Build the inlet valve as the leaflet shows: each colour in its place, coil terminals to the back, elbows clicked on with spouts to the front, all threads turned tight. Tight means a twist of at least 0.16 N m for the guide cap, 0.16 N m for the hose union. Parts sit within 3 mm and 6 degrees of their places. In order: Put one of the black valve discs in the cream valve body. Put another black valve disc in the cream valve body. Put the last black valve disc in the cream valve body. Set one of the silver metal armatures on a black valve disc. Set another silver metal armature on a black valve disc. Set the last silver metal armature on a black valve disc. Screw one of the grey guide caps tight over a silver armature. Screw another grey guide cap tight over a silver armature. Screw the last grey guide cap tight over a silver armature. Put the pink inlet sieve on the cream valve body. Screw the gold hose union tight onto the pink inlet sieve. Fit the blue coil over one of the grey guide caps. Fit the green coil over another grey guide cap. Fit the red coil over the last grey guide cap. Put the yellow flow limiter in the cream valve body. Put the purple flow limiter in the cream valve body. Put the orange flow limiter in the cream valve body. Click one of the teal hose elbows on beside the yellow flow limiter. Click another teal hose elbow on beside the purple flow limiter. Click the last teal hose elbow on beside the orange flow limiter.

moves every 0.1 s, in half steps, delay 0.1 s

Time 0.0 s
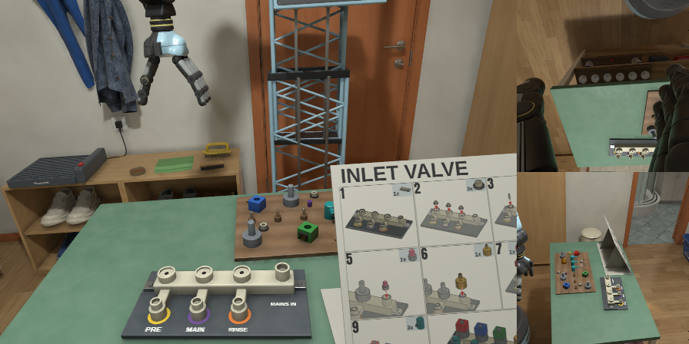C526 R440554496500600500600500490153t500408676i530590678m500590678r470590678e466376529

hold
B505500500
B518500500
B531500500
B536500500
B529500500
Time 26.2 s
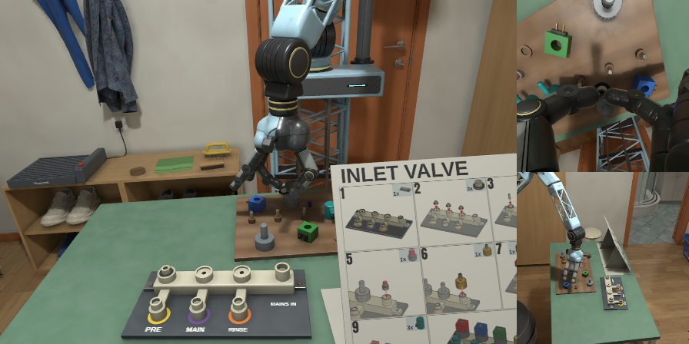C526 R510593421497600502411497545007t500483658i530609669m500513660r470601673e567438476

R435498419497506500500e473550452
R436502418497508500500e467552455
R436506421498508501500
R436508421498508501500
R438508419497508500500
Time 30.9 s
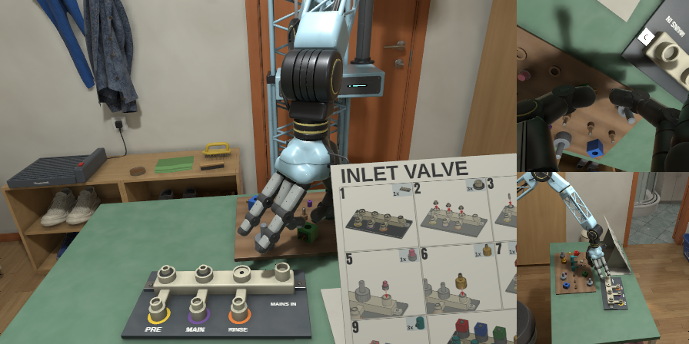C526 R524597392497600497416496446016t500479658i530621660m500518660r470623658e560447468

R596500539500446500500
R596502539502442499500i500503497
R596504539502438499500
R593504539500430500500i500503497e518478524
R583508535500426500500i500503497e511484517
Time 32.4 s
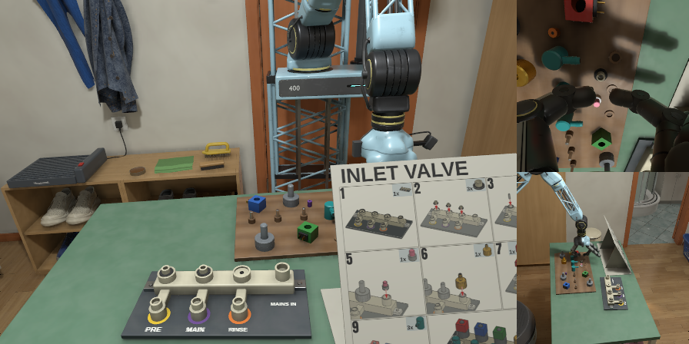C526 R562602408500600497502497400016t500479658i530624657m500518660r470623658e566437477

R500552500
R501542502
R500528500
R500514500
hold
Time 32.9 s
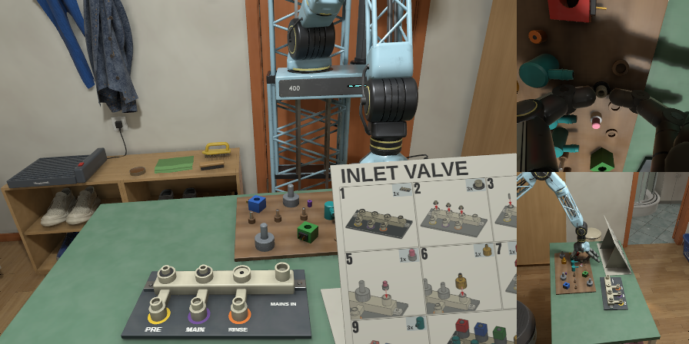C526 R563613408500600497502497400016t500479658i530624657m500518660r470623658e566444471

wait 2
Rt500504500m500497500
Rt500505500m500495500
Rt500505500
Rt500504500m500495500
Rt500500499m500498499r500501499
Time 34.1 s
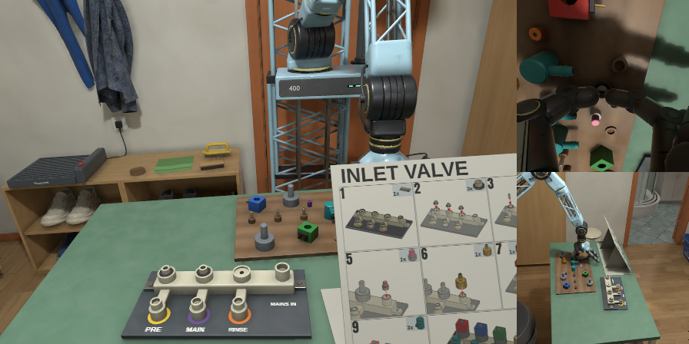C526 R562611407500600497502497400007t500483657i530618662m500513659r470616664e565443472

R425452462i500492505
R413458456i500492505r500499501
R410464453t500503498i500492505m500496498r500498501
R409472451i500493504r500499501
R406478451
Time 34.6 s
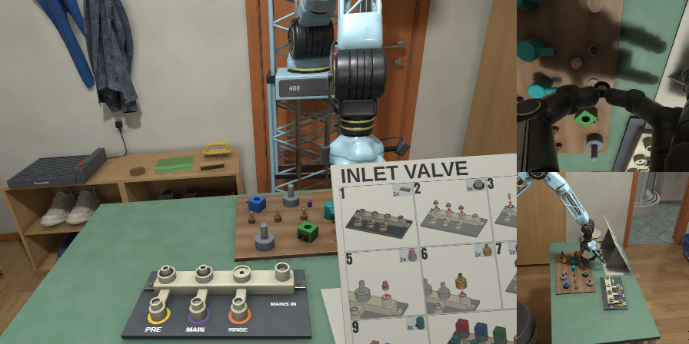C526 R543598398501600497502497400007t500483658i530606670m500513660r470611668e554440473

R406480451i500496502
R406484451
R406490451498500501500
R405492452
R405496452e455538474
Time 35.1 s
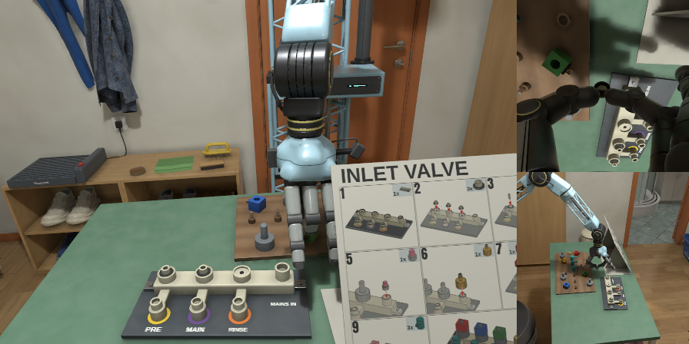C526 R517594384501600497503497400007t500483658i530600673m500513660r470610669e540445468

R406504451e454544473
R409514451e450552471
R421524460e454554473
R442534471e467548477
R469532483
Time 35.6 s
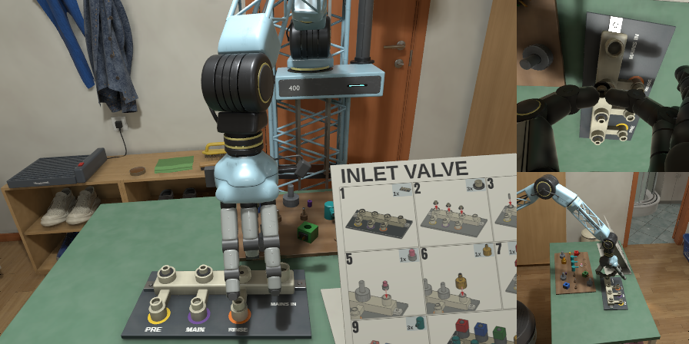C526 R493596372501600497503497400007t500483658i530600674m500513660r470610669e526458461

hold
hold
hold
R500500500
R500506500
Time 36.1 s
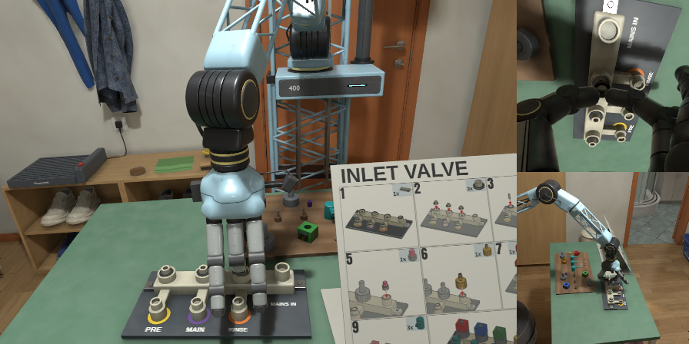C526 R489600369500600497503497400007t500483658i530600674m500513660r470610669e524462459

R501512502
R502518503
R501522502
R501518502
hold
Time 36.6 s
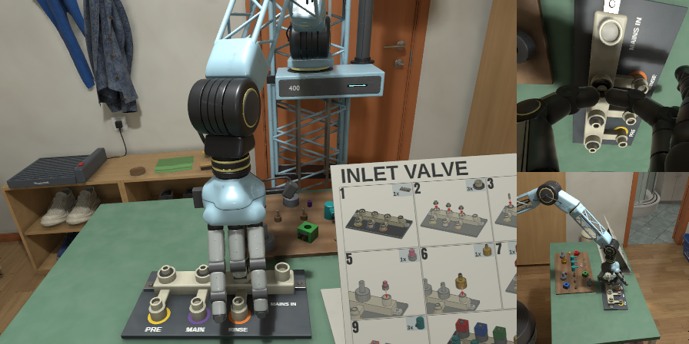C526 R489603370500600496503496400007t500483658i530600674m500513660r470610669e524464458

R500502500
hold
hold
Rt500502499m500498499r500501500
Rt500501500m500499500
Rt500499500m500501500
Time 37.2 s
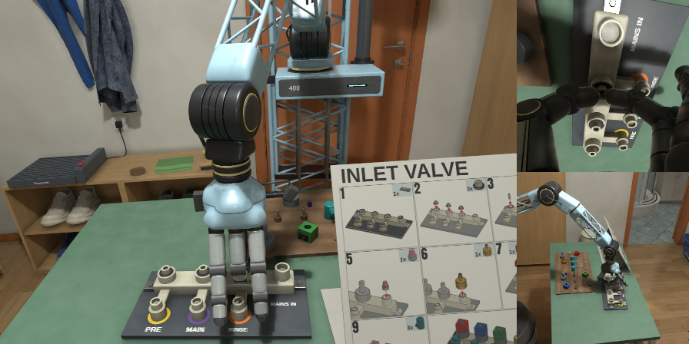C526 R489604370500600496503496400007t500483657i530600674m500513660r470610669e524465458

Rr500500501
Rt500498500m500502500r500498502
Rt500498500m500502500r500499501
Rt500496500m500504500
Rt500497500i500508496r500506496
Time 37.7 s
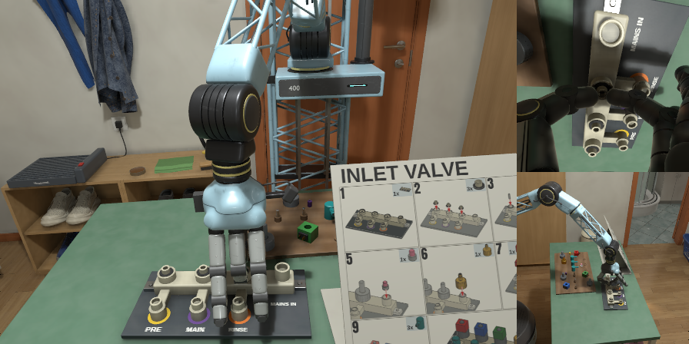C526 R489605370500600496503496400010t500482657i530600674m500515660r470609670e524465458

Rt500498500i500515491r500508494
Ri500518488r500510492
R501488502i500515489r500509492
R500470503i500510492r500509492
R500454513i500506495r500509492
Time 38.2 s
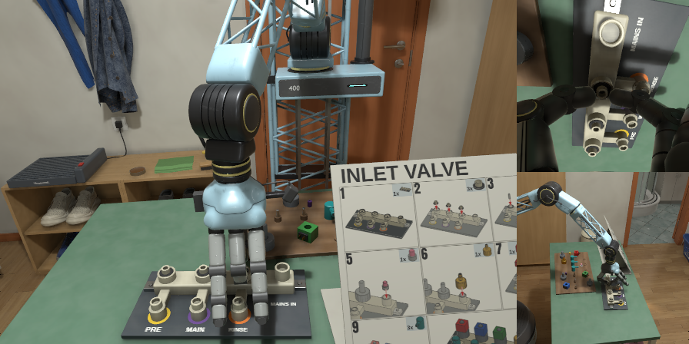C526 R489604370500600496503496400016t500479657i530618663m500518660r470615665e524464458

R502446529r500508493
R503454530i500502498r500507494
R501476517r500503497
Rr500505496
Rr500505496
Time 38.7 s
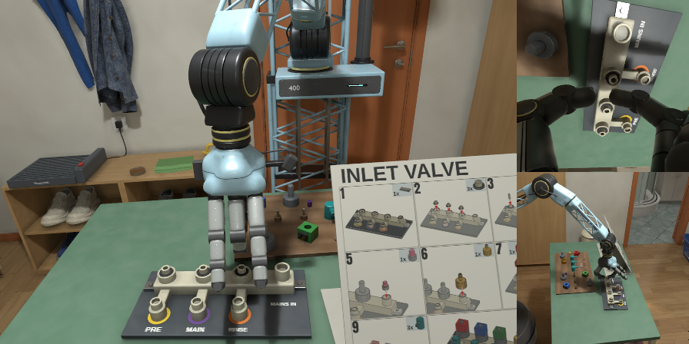C526 R490593375500600496503496400016t500479657i530624657m500518660r470621661e525454464

Rr500505496
Rt500498503m500503503
Rt500483515m500518514
Rt500460522m500544521
Rt500442517m500559516
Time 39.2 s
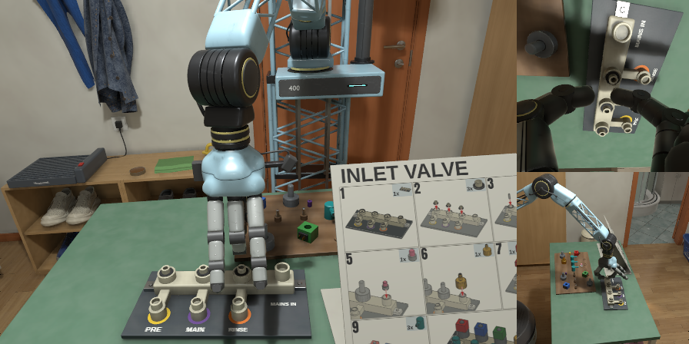C526 R490593375500600496503496400025t500475662i530624657m500523665r470623658e525455464

Rt500447506m500552504r500502498
Rt500462497m500532497
hold
hold
hold
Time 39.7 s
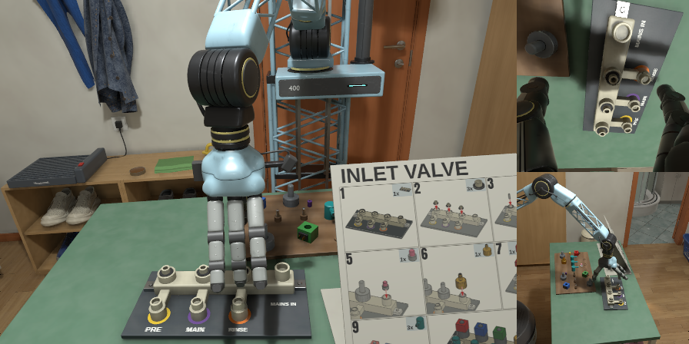C526 R490593375500600496503496400153t500410677i530624657m500589679r470623659e525455463

R502500526500478500500t500502499m500497500r500502498
R503498556499454498500t500506500m500493500
R503496586497444500500t500508500m500490500
R506496602497444500500t500510499m500490499
R509498609499446498500t500509499m500490499
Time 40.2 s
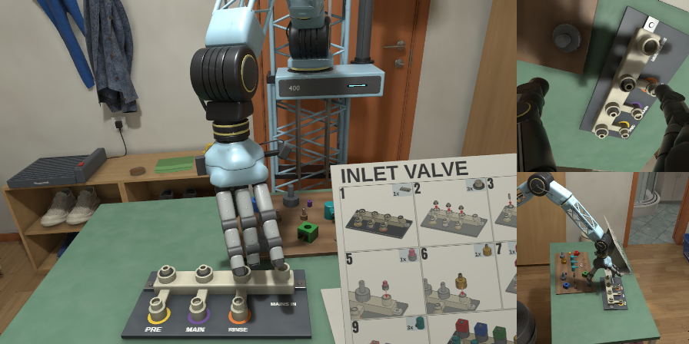C526 R490593385501600496530495405145t500414677i530624657m500583679r470622659e520447470

R507500611499448498500t500508499m500490499
R505504610500446500500t500507500m500490500
R505508605502444499500t500507500m500490500
R505514588500444497500t500507500m500489500
R502518564500450497500t500507499m500488500
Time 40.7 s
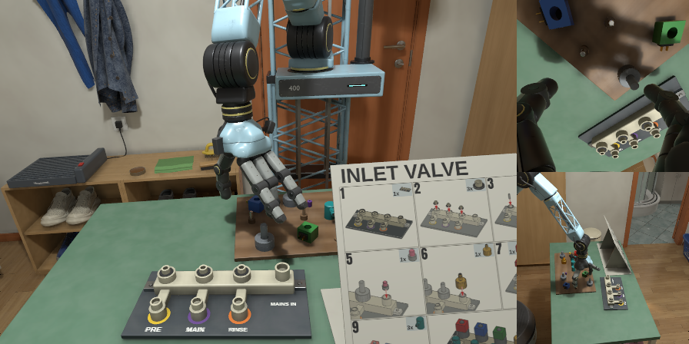C526 R492594415504600495573494432117t500426676i530624657m500567678r470622660e511434487

R501512534502470499500t500508499m500488500
R502504509502490499500t500508500m500488501
Rt500508500m500489500
Rt500509500m500489500
Rt500510500m500488500
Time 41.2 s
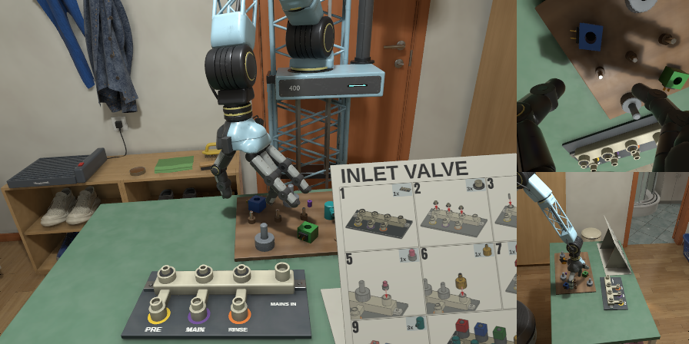C526 R493596423506600496588493453089t500437676i530624657m500549678r470622660e505432491

Rt500510500m500488500
Rt500509500m500488500
Rt500510500m500488500
Rt500511500m500488500
Rt500512500m500488500
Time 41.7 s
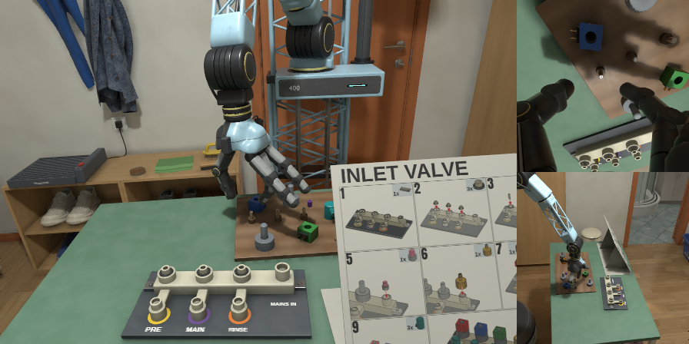C526 R493596423507600497587493452059t500450676i530624657m500532678r470622660e505433491

Rt500512500m500495500
Rt500512500m500495500
Rt500512500
Rt500512500
Rt500505500
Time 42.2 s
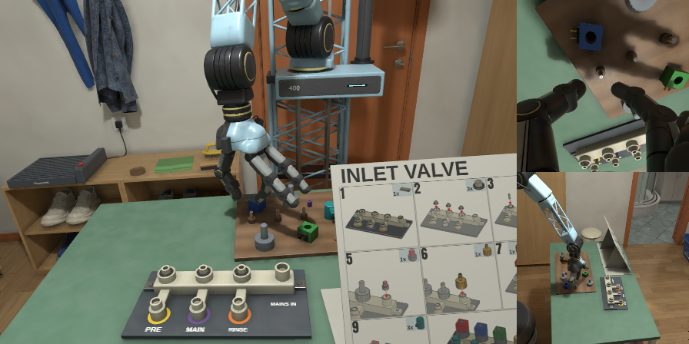C526 R493596423507600497587493452032t500466676i530624657m500521678r470622660e505433491

Rt500502499i500498502m500494498r500501499
Rt500501500i500501500m500500499r500503497
R500502500t500505500m500501500
R500504500t500504500
R500508500t500505500
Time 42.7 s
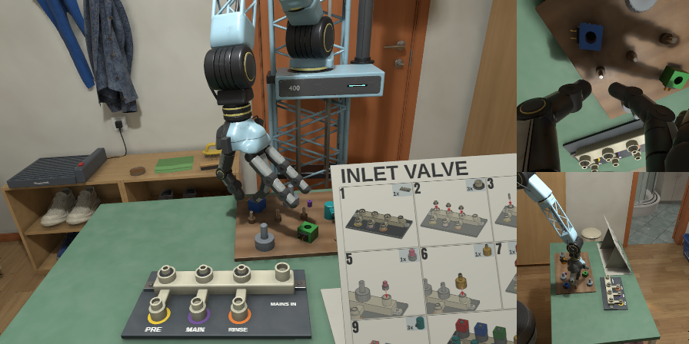C526 R493596423507600497587493452022t500473676i530625657m500519677r470621660e505433491

R500510500t500502499i500500499m500497499r500503497
R501512502t500500501i500501499m500501500
R501514502t500501500i500503497r500505496
R501514502i500503497m500502501
R500514500i500504496r500504496
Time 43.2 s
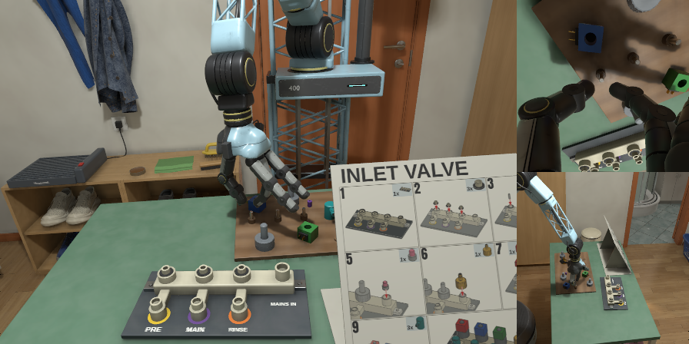C526 R493599423507600497587493452020t500477676i530622660m500519678r470621660e504434489

R500514500r500501499
R500514500i500503497
R500514500
R502514499
R502512499
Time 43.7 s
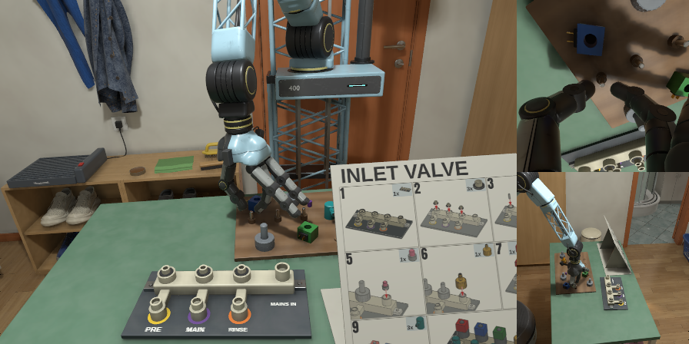C526 R493603423507600497587493452020t500477676i530621661m500521678r470625657e503437487

R500510500i500503497
R498510501
R500510500
R501508502i500503497
R501506502
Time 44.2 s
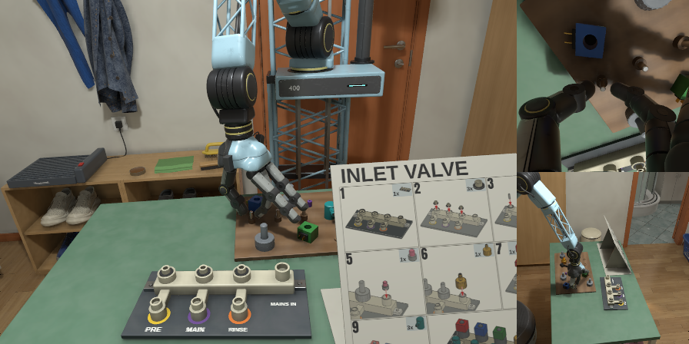C526 R493606423507600497587493452020t500477676i530619662m500521678r470625657e503439486

R500504500i500503497
R500504500i500503497
R500504500i500503497
hold
Ri500505496
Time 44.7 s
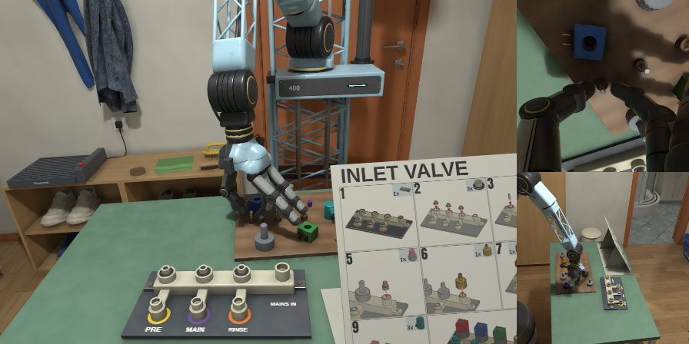C526 R493608424507600497587493452020t500477676i530616664m500521678r470625657e502439485

Ri500506495
hold
Rt500502500i500507494m500497500
Rt500505500m500494500
hold
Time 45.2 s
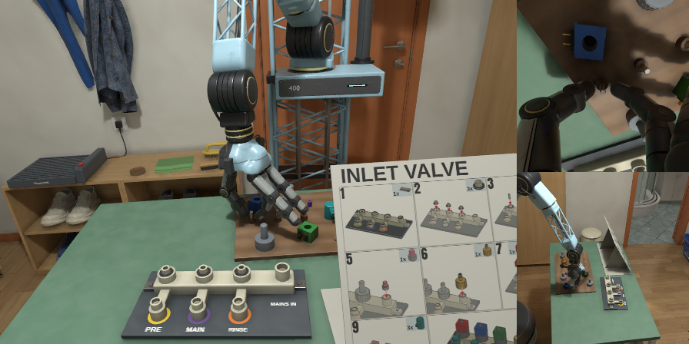C526 R493608423507600497587493452019t500478676i530619662m500520678r470625657e502439485

Rt500505500m500494500
Rt500505500m500494500
Rt500505500m500494500
Rt500505500m500494499
Rt500501499i500499500m500496498r500499501
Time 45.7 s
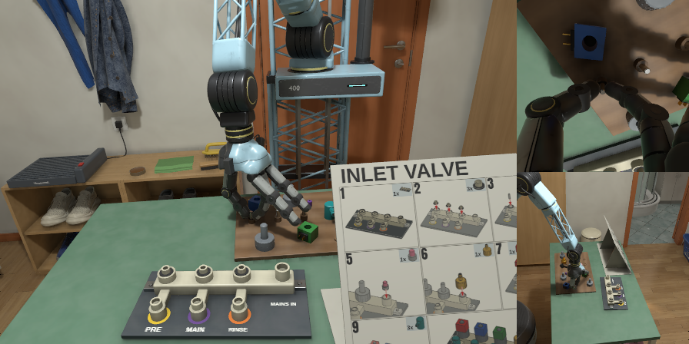C526 R493608423507600497587493452005t500484676i530625657m500512679r470625657e502439485

R500492500t500502499i500496503m500495497r500495504
R499470498i500495504r500493506e514482512
R490450487500498500500i500493506r500493506
R473442462500494500500i500493505r500493506
R452446438500492500500i500492506r500495504
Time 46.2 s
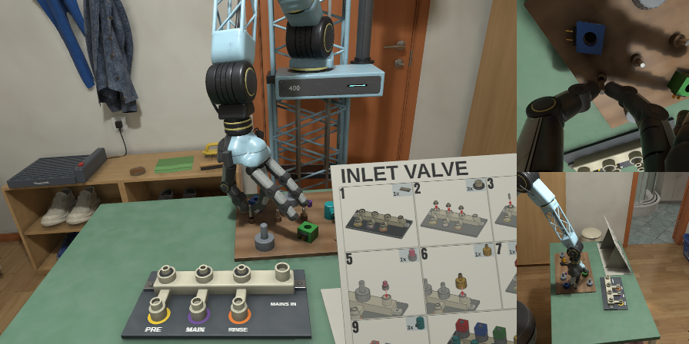C526 R492602422507600497588493453005t500484676i530619661m500512678r470619662e504436487

R442458421502492499500i500494504r500498501
R438470414502492499500r500501499
R434480412500494500500r500499500
R431488411498494501500i500499501r500497502
R433492410498494501500
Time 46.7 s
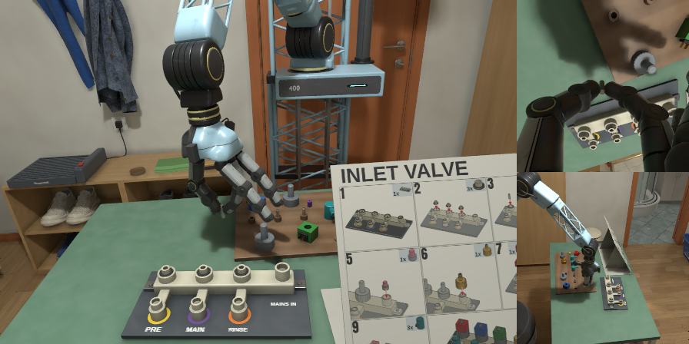C526 R477591402507600498591492459005t500484676i530611667m500512678r470615665e498443484

R436496411498494501500r500497502
R436500411498492501500
R439506418498492501500
R451514434498492501500
R467516455498494501500
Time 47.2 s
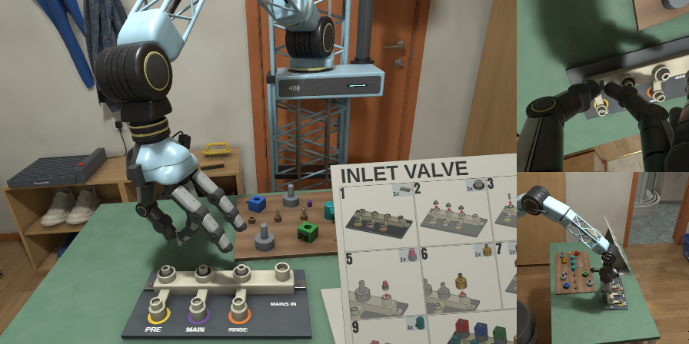C526 R460591378507600499594493465005t500484676i530611668m500512678r470611668e490463473

R486510478
hold
hold
hold
R501508502
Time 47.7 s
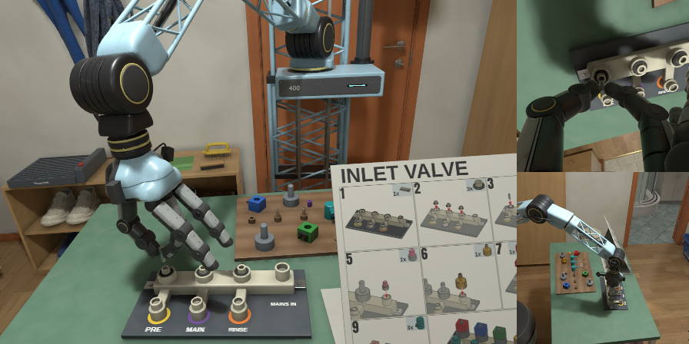C526 R455593372507600499594493468005t500484676i530611668m500512678r470611668e488471469

R503516500
R503520500
R502520499
R500516500
R500510500
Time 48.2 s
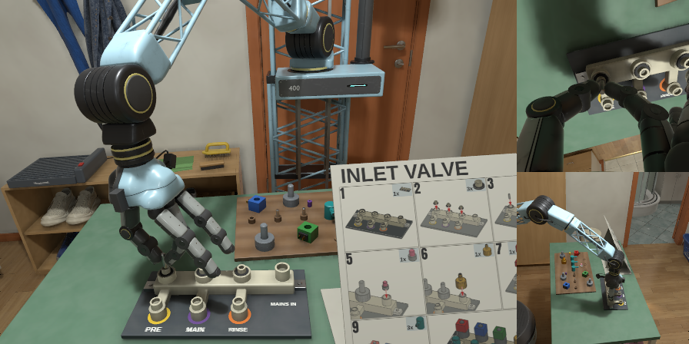C526 R456597372507600498594493468005t500484676i530611668m500512678r470611668e488472468

R501504502
hold
R500500500t500503498m500497499
hold
hold
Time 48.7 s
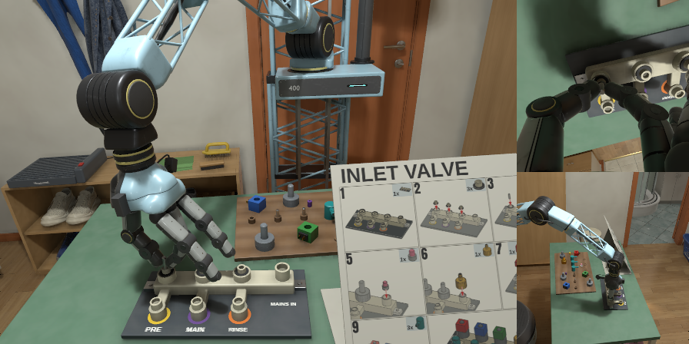C526 R456598372507600498594493468004t500484676i530611668m500512678r470611668e488473468

hold
Rt500502499m500497499
Rt500501500m500499500
Rt500499500m500501500
hold
Rt500499500m500501500
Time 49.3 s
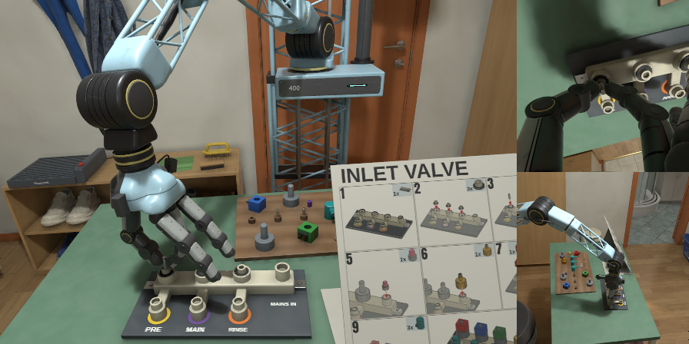C526 R456598372507600498594493468006t500484675i530611668m500513679r470611668e488473468

Rt500498500m500501500
Rt500497500m500503500
Rt500494500i500505497m500507500r500505497
Rt500496500i500509493r500509493
Ri500510492r500510492
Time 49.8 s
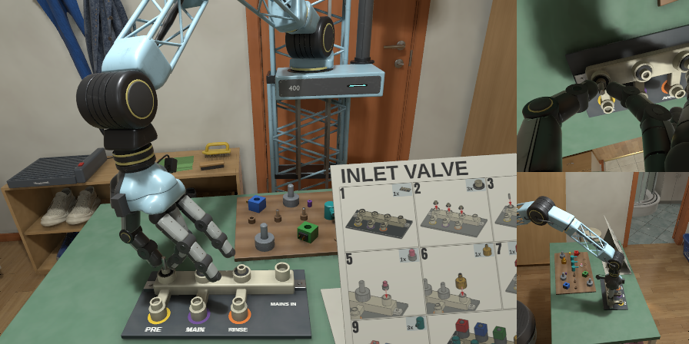C526 R456598372507600498594493468012t500481675i530612667m500516678r470612667e488473468

R500496500i500508493r500508493
R500474500i500506495r500506495
R505452504
R532454525500510500500i500502498
R562474548500522500500r500501499
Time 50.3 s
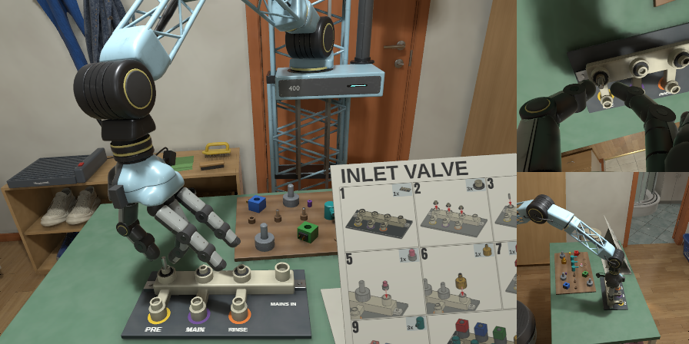C526 R456593372507600498594493468019t500478675i530624658m500520679r470623658e489470469

R581488562500524500500
R586494565500522500500
R586498565502520499500
R586500565502518499500
R586504565502516499500e553446522
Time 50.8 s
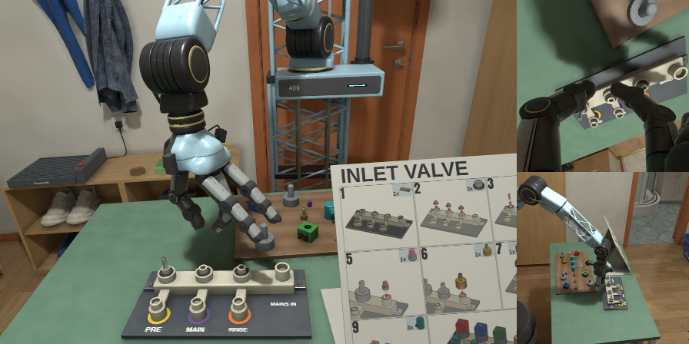C526 R476590388506600496586493450019t500478675i530624657m500520679r470624657e500449478

R586504565502516499500
R585506563502516499500
R586506565502516499500
R586508565502516499500
R586510565502518499500
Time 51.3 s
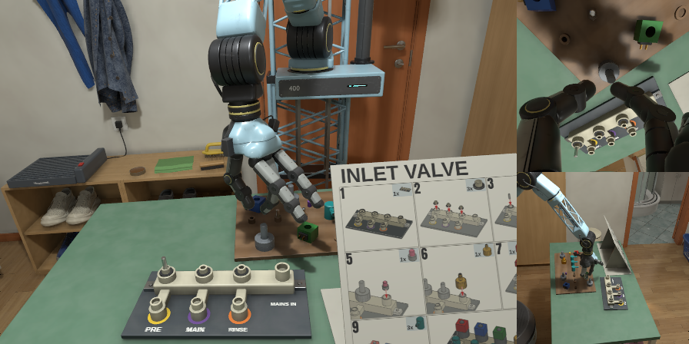C526 R499591405506600495577492437019t500478675i530624657m500520679r470624657e514435484

R585512563503520500500
R581514559503520500500
R568518549502520499500
R548518536500520500500
R526512520500512500500
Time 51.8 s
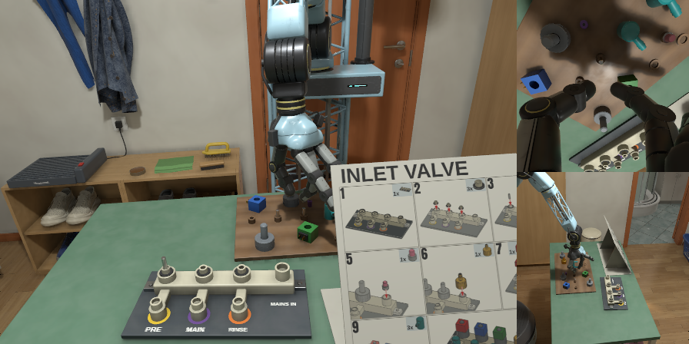C526 R521594421505600495564493423019t500478675i530624657m500520679r470624657e527428488

hold
R498500501502500499500
hold
R500504500
R498516501
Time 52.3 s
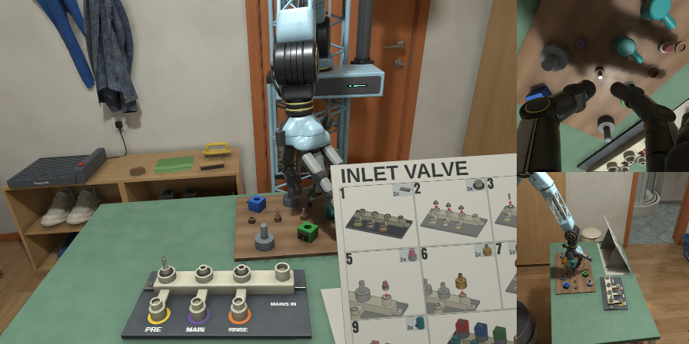C526 R524596424504600495560493420019t500478675i530624657m500520679r470624657e530428488

R497532502
R497542502
R498542501
R500534500
R500522500
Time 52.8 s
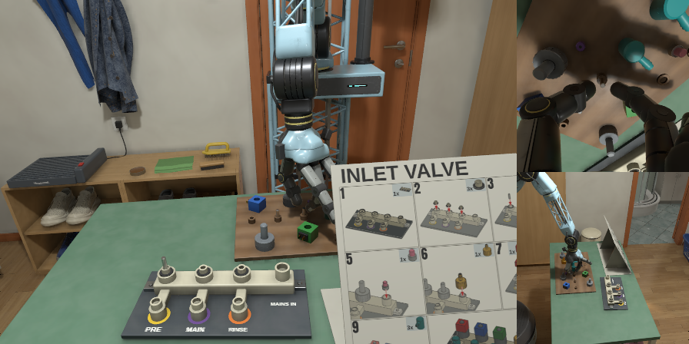C526 R524604425505600495560493420019t500478675i530624657m500520679r470624657e528433482

R500510500
R500502500
R500500500
hold
Rt500501500m500497499
Rt500504500m500494499
R502500499m500494500
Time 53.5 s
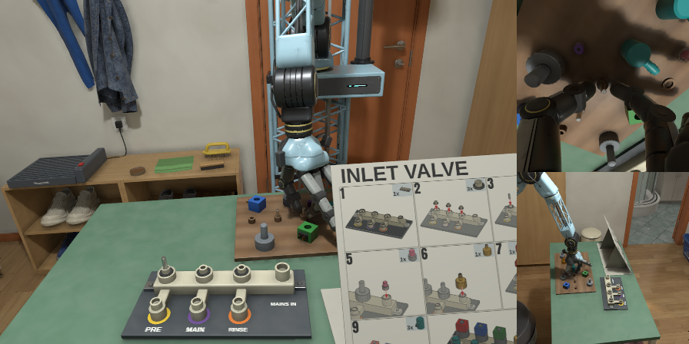C526 R524607424505600495560493420018t500478675i530624657m500519678r470624657e527435480

Rt500504500m500495500
Rt500504500m500495500
Rt500504500m500495500
Rt500504500m500495500
Rt500501500m500498499
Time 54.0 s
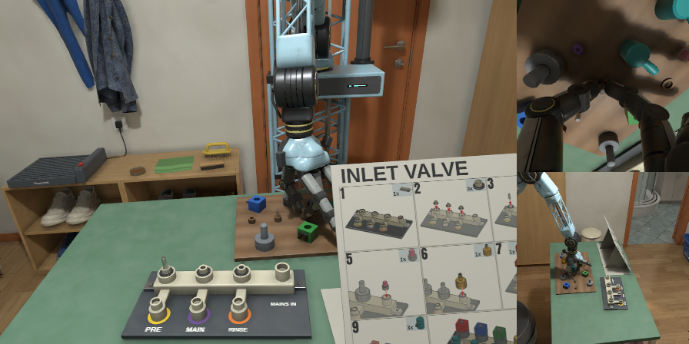C526 R524608424505600495560493420006t500484676i530624657m500512679r470624657e527435480

R500496500t500501499i500496504m500495497r500496504
R499478498i500495505r500495505
R494458495t500504499i500493506m500494498r500493506
R473444475i500494505m500495499r500494505
R452444451
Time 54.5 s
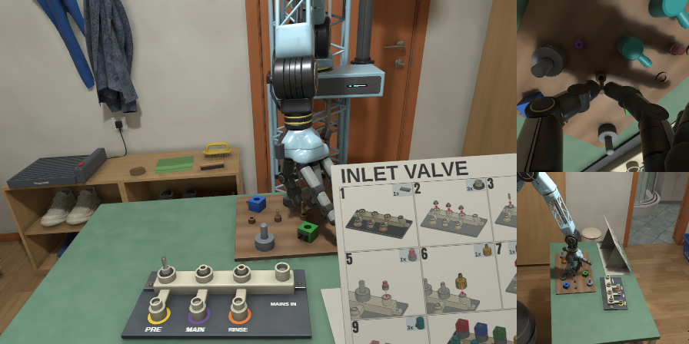C526 R523601423504600495560493420004t500484676i530619662m500511678r470619662e528432483

R436456433i500496503r500496503
R429470428e475518487
R426478424
R424482422
R423488423i500498501r500498501
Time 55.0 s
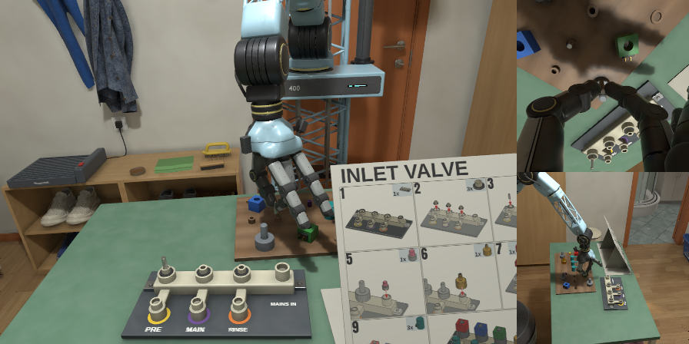C526 R505592405505600495560493420004t500484676i530614666m500511678r470614666e522434483

R424492422
R424496422
R424498422i500498501r500498501
R424502422
R428506424
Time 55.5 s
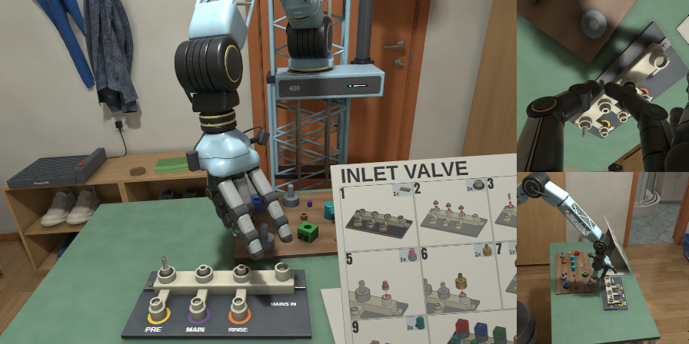C526 R484590383505600496560494420003t500485676i530611667m500511678r470611667e511447474

R439512438
R456514456
R477510477
hold
hold
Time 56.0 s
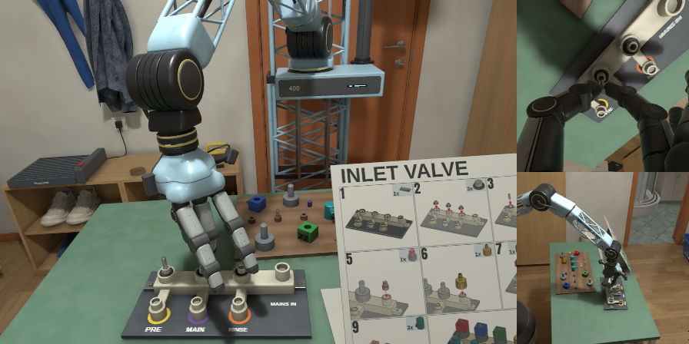C526 R472593371505600495560493420003t500485676i530610668m500511678r470610668e504461466

R501500502498502501500
hold
hold
R502506499
R502514499
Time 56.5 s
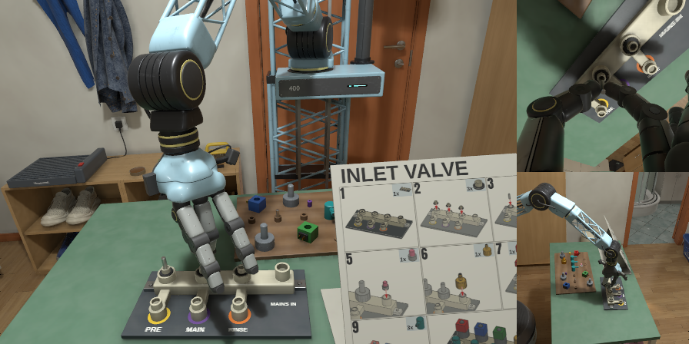C526 R472593371504600495559493420002t500485676i530610668m500510678r470610668e504461466

R502520499
R500518500
R500514500
R500512500
hold
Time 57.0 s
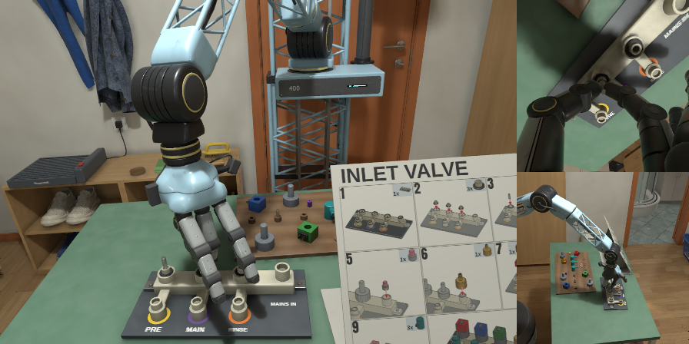C526 R473598371504600495559493420002t500485676i530610668m500510678r470610668e504464465

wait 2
Rt500502499m500498499
Rt500501500m500499500
Rt500499500m500500499
Rm500500499
Rt500498500
